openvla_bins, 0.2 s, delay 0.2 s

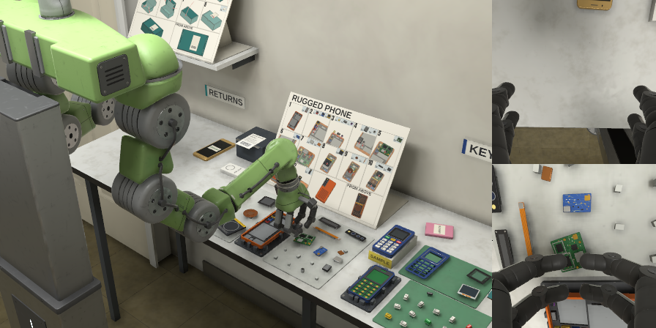R 146 178 1734, 23 81 54, -71 52 -48, 12, tips 18 -14 131, 18 14 131, -18 13 131, -18 -14 131. L -287 -121 2036, 3 86 50, 75 31 -59, 126, tips 18 74 147, 18 -74 147, -18 -74 147, -18 74 147. Base. Camera 1077, -3 -86 -50

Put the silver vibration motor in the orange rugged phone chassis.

131 150 98 117 135 138 25 128 128 128 128 128 128 128 128 128 128 128 128 128 128 128 128 128 128 255 128 128 128 128 128 128 128 128 128 128 128 128 128 128 128
